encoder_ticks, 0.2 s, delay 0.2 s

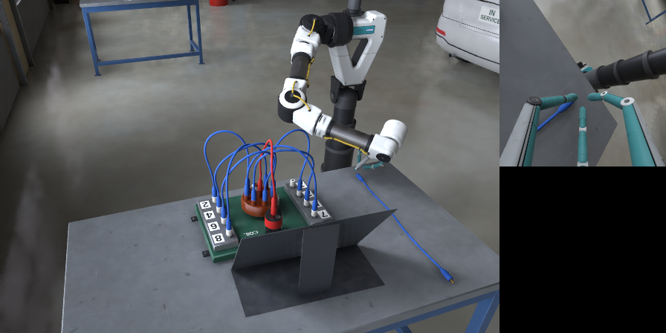R joints 60 31 -81 81 -86 103 112, 355 -84 57, -60 1 -80, -39 87 30, 23, tips 0 -18 200, 16 9 200, -16 9 200. Torso joints 438. Base. Camera 1592 -824 935, -82 19 -54, 23 97 -1
2735,2401,1127,2972,1071,3222,3317,23,0,-18,200,16,9,200,-16,9,200,438,0,0,2048

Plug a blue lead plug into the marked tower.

2795,2344,1032,2756,1155,3250,3171,23,0,-18,199,15,9,199,-15,9,199,438,0,0,2048
